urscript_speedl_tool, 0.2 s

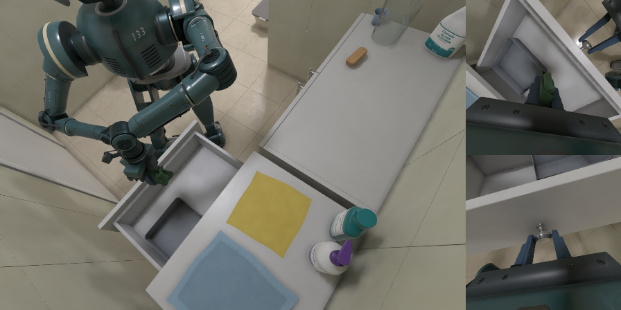R -431 833 312, 59 63 -50, -64 -2 -77, 34. L -351 683 226, -2 96 -27, 12 27 96, 13. Base. Camera 878, -11 91 40, 99 12 0

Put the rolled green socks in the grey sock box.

speedl(in_tool([0.013, -0.070, 0.013, 0.07, -0.02, -0.01]), a=5) # right
rq_move(255) # right
speedl(in_tool([0.000, 0.000, 0.000, 0.00, 0.00, 0.00]), a=5) # left
rq_move(236) # left
set_base([0.039, -0.045, -0.06])
